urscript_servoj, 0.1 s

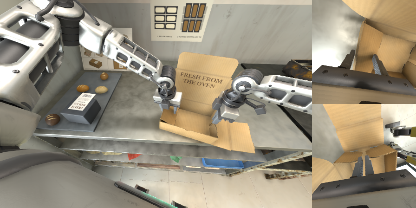R joints 85 38 -98 101 -96 80 -27, 440 -141 80, 1 1 -100, -100 -1 -1, 8. L joints 106 22 -127 105 -92 50 -98, 439 71 68, 17 -9 -98, 0 -100 9, 53. Torso joints 468. Base. Head 19 49. Camera 112 26 478, 62 21 -75, 32 -95 0
servoj([1.4867, 0.6626, -1.7024, 1.7592, -1.6693, 1.3883, -0.4693]) # right
rq_move(237) # right
servoj([1.8450, 0.3868, -2.2146, 1.8247, -1.6089, 0.8741, -1.7162]) # left
rq_move(133) # left
set_torso([0.468])
set_base([0.000, 0.000, 0.0000])
set_head([0.3305, 0.8515])

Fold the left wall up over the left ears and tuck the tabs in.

servoj([1.4700, 0.6591, -1.7154, 1.7454, -1.6794, 1.3782, -0.4758]) # right
rq_move(232) # right
servoj([1.7934, 0.3532, -2.2170, 1.8759, -1.8881, 0.9442, -1.4886]) # left
rq_move(142) # left
set_torso([0.469])
set_base([0.000, 0.000, 0.0001])
set_head([0.3295, 0.8507])
